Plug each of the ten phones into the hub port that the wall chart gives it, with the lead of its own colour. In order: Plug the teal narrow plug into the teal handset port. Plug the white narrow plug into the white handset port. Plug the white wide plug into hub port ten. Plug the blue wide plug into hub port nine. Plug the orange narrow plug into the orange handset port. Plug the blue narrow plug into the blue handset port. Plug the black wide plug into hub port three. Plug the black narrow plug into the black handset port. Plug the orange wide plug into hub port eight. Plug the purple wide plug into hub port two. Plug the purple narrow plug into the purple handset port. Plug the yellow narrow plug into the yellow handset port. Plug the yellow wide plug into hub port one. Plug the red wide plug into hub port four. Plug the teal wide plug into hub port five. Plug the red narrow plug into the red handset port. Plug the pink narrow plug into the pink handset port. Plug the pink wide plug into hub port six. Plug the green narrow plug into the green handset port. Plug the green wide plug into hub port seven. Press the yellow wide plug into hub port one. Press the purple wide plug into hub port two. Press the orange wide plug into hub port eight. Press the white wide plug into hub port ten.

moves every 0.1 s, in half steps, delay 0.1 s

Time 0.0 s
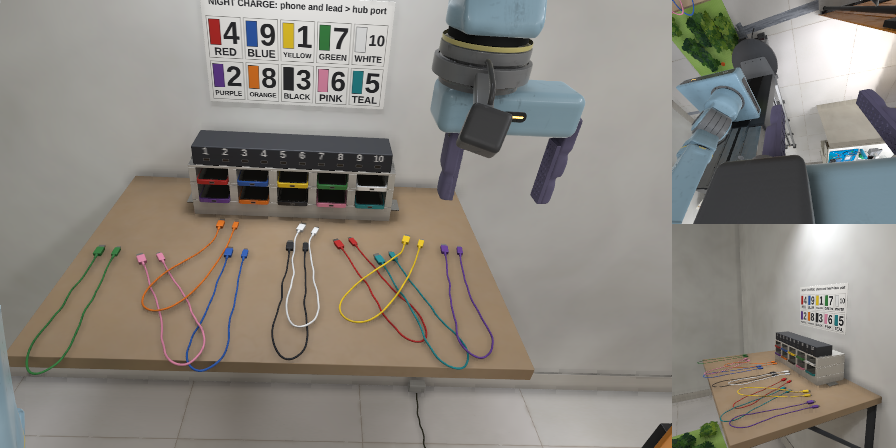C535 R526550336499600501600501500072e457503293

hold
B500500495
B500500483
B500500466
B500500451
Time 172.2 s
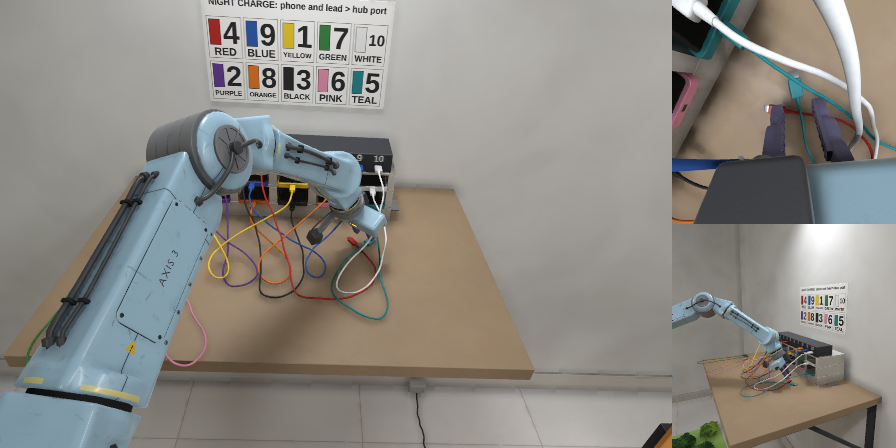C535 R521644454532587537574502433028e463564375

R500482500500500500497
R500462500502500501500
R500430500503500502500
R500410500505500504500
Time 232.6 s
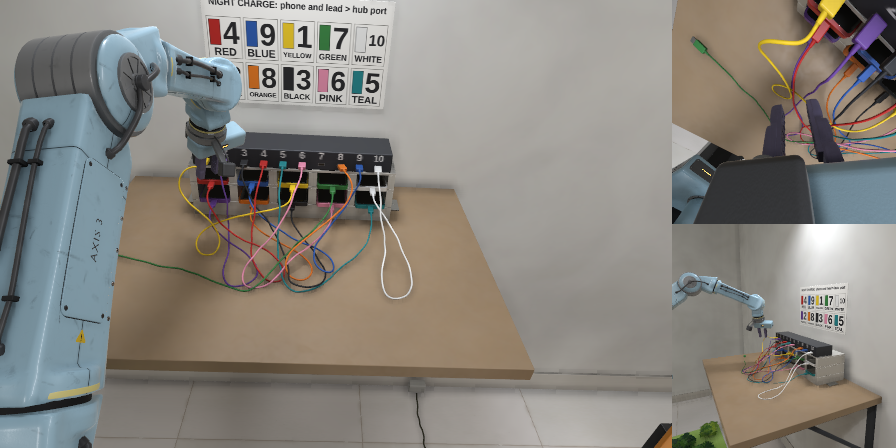C535 R437611449478596519566500576023e440540362

R400516469493462490500
R406532471496464489500e444510497
R414548471496466489500
R427556477495472491500
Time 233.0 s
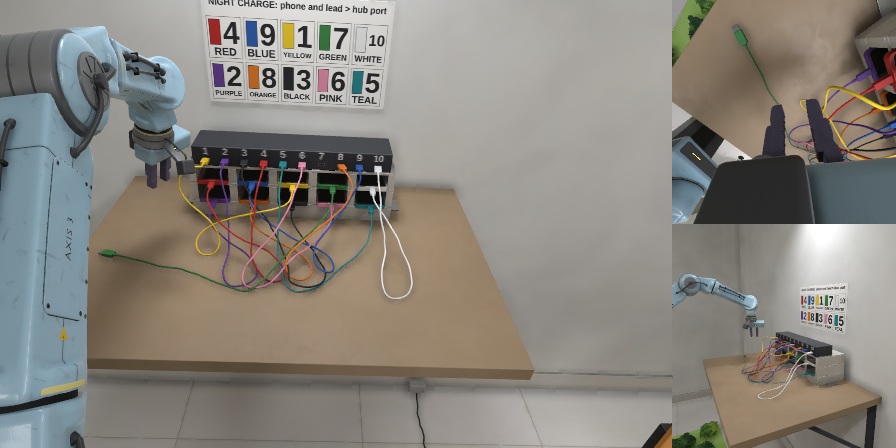C535 R415615442482598508541500591023e429541361

R446550481498480493500
R467540490500488497500
R488528496
R500516500500500500500
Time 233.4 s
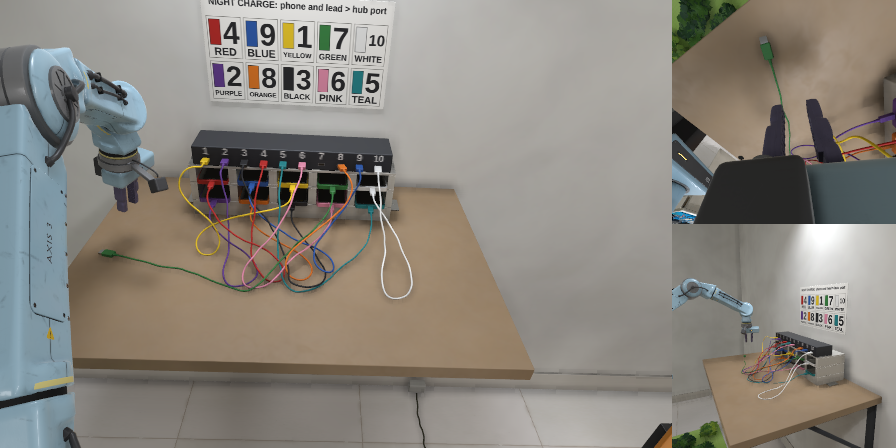C535 R403626438486599503526501597023e421545362

hold
hold
hold
hold
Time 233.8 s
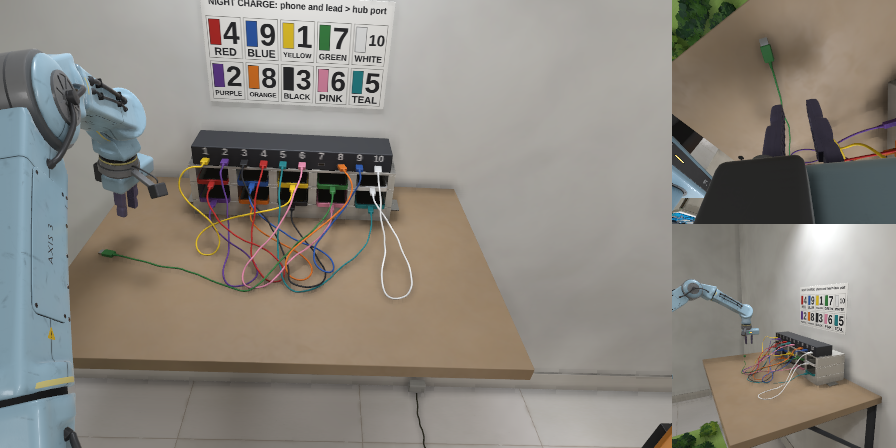C535 R403628438486599503526501597023e421546363

hold
R498508496503500510500
R493520490504498521500
R489536481508498536500
R484548475511498549500
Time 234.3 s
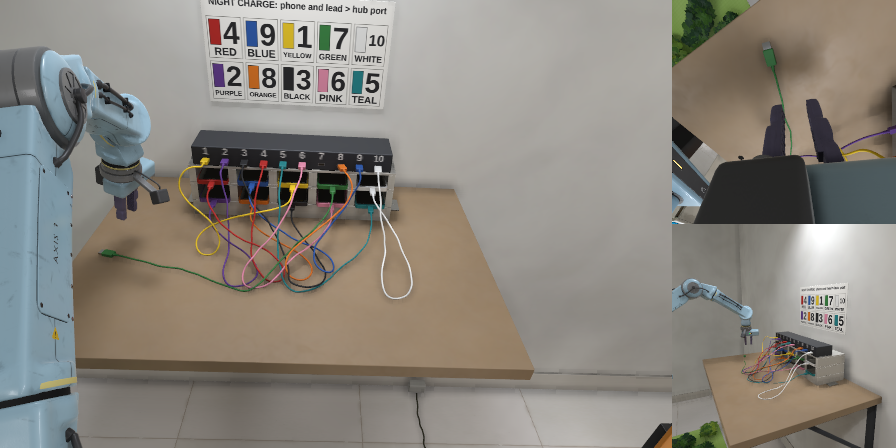C535 R402630437479598505525501597023e424545363

R483548477512500547500
R479548481511500539500e571518522
R469556494507500523500
R464560505503500510500
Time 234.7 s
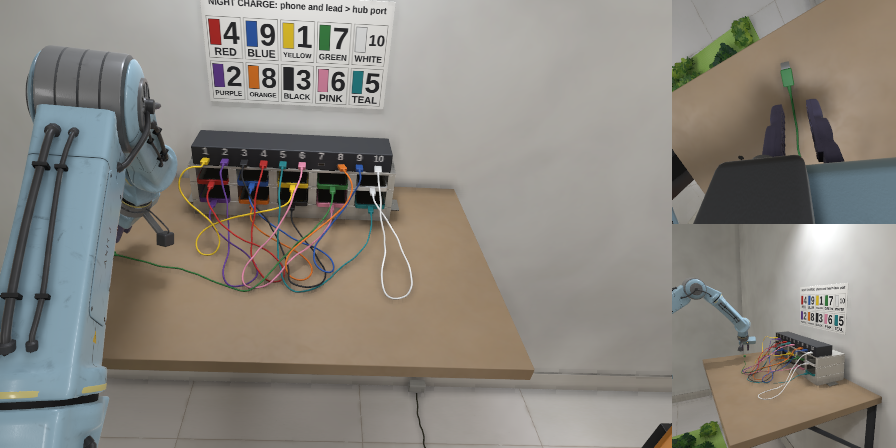C535 R398640433449585512524501597023e441545366

R467548507
R479532504
R489518501
R494510501
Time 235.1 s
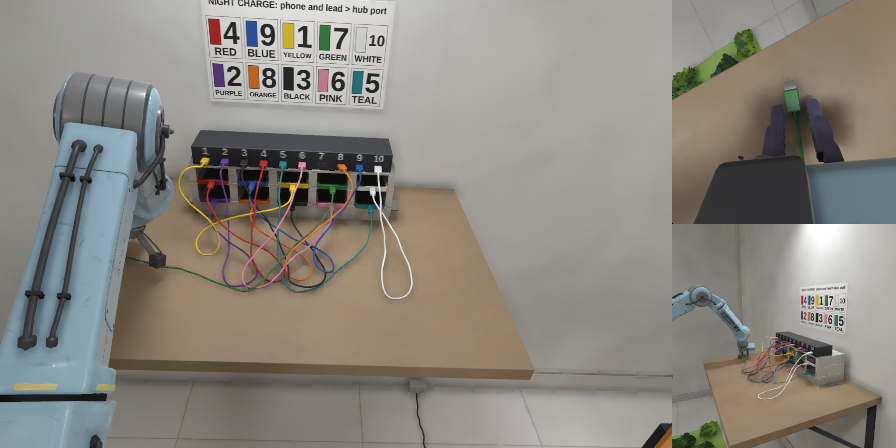C535 R392650434445583513524501597023e440553371

hold
R497504500500500500477
hold
hold
